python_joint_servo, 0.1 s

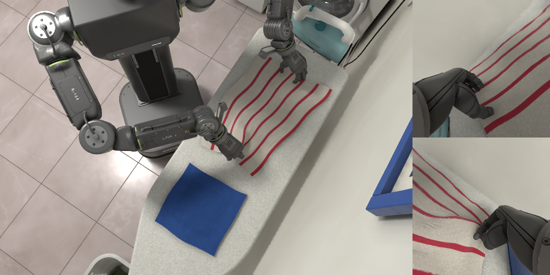R joints 74 -2 -92 86 43 -63 65, 470 199 913, -4 10 -99, 84 55 2, 0, tips 10 43 97, 16 30 100, 3 54 104, -9 37 101, -24 40 91. L joints 62 120 -99 138 26 -44 87, 282 468 911, 2 0 -100, -84 -54 -2, 45, tips 12 -11 105, 18 -68 106, 3 -68 105, -11 -68 102, -23 -70 91. Torso joints 734. Camera 693 37 2003, -25 8 -96, 31 95 -1
right.servo_j([1.289, -0.028, -1.606, 1.496, 0.753, -1.092, 1.137])
right.gripper.move(0.000)
right.move_thumb(0.010, 0.043, 0.097)
right.move_index(0.016, 0.030, 0.100)
right.move_middle(0.003, 0.054, 0.104)
right.move_ring(-0.009, 0.037, 0.101)
right.move_little(-0.024, 0.040, 0.091)
left.servo_j([1.077, 2.092, -1.729, 2.417, 0.449, -0.761, 1.516])
left.gripper.move(0.045)
left.move_thumb(0.012, -0.011, 0.105)
left.move_index(0.018, -0.068, 0.106)
left.move_middle(0.003, -0.068, 0.105)
left.move_ring(-0.011, -0.068, 0.102)
left.move_little(-0.023, -0.070, 0.091)
torso.move(0.734)

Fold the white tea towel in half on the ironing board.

right.move_thumb(0.018, 0.063, 0.083)
right.move_index(0.014, 0.016, 0.090)
right.move_middle(0.004, 0.045, 0.100)
right.move_ring(-0.009, 0.035, 0.100)
left.servo_j([1.078, 2.080, -1.729, 2.424, 0.442, -0.787, 1.521])
left.gripper.move(0.044)
left.move_thumb(0.013, -0.011, 0.105)
left.move_index(0.018, -0.067, 0.106)
left.move_middle(0.003, -0.068, 0.106)
left.move_ring(-0.011, -0.069, 0.102)
left.move_little(-0.024, -0.069, 0.092)
